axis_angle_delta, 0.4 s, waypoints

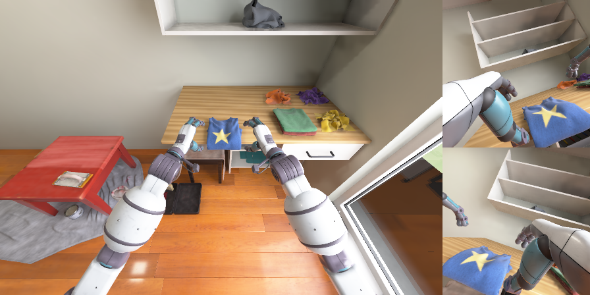R 749 -124 887, 69 35 -63, 67 0 74, 90, tips 21 3 153, 30 113 155, 6 113 154. L 751 98 887, 69 -33 -64, -68 -1 -73, 90, tips 21 -3 153, 30 -113 155, 5 -113 155. Base. Head 0 46. Camera 229 0 1350, 69 0 -72, 0 -100 0

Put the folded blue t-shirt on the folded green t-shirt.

right position: -3.8 1.8 -5.2; rotation: -0.01 -1.00 -0.02 16.6; thumb: 0.0 0.0 0.0; index: 0.0 0.0 0.0; middle: 0.0 0.0 0.0
left position: -3.8 -1.9 -5.3; rotation: 0.02 -1.00 0.01 16.6; gripper: 9.0; thumb: 0.0 -0.1 0.0; index: 0.0 0.1 0.0; middle: 0.0 0.0 0.0
base: 0.0 0.0 0.0
head: 0.1 0.0
